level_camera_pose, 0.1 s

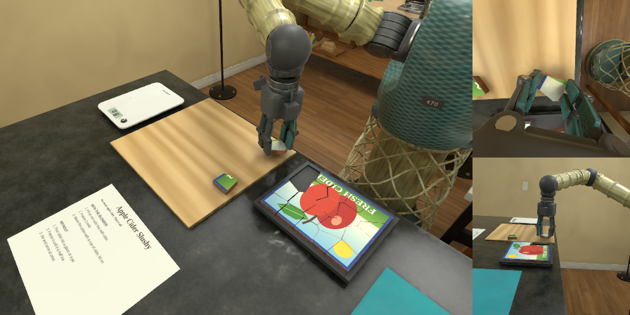R 100 455 552, -1 100 -1, 93 1 37, 47. Camera 505, 0 68 73, 100 0 0
R525614388499600499593501537047

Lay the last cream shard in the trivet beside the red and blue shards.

R528610382499600499599501515043
